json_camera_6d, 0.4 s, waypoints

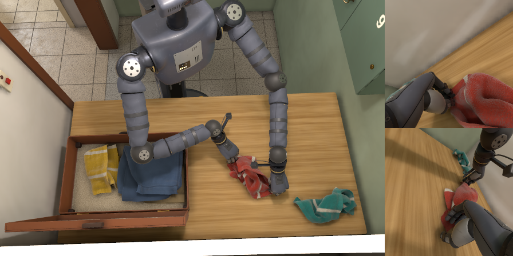R 173 119 1430, -4 36 93, 80 57 -19, 28, tips 16 25 125, 21 68 126, 4 68 125, -13 68 122, -27 71 109. L 361 278 1366, 3 36 93, -19 -91 36, 0, tips 15 -37 125, 22 -51 126, 4 -51 126, -13 -47 122, -28 -49 109. Base. Camera 1402, -2 -35 -94
{"right": {"position": [0.173, 0.119, 1.430], "rotation": [0.602, -0.738, 0.306, 0.798, 0.573, -0.188], "gripper": 0.028, "thumb": [0.016, 0.025, 0.125], "index": [0.021, 0.068, 0.126], "middle": [0.004, 0.068, 0.125], "ring": [-0.013, 0.068, 0.122], "little": [-0.027, 0.071, 0.109]}, "left": {"position": [0.361, 0.278, 1.366], "rotation": [-0.981, 0.187, -0.046, -0.191, -0.913, 0.361], "gripper": 0.000, "thumb": [0.015, -0.037, 0.125], "index": [0.022, -0.051, 0.126], "middle": [0.004, -0.051, 0.126], "ring": [-0.013, -0.047, 0.122], "little": [-0.028, -0.049, 0.109]}, "base": [0.000, 0.000, 0.000]}

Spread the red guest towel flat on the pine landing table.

{"right": {"position": [0.172, 0.119, 1.433], "rotation": [0.600, -0.739, 0.305, 0.799, 0.573, -0.182], "gripper": 0.028, "thumb": [0.016, 0.025, 0.125], "index": [0.021, 0.069, 0.126], "middle": [0.004, 0.068, 0.125], "ring": [-0.013, 0.069, 0.121], "little": [-0.027, 0.071, 0.109]}, "left": {"position": [0.367, 0.268, 1.351], "rotation": [-0.981, 0.188, -0.046, -0.191, -0.913, 0.360], "gripper": 0.000, "thumb": [0.022, -0.084, 0.097], "index": [0.017, -0.024, 0.111], "middle": [0.005, -0.036, 0.118], "ring": [-0.013, -0.047, 0.122], "little": [-0.028, -0.049, 0.109]}, "base": [0.000, 0.000, 0.000]}
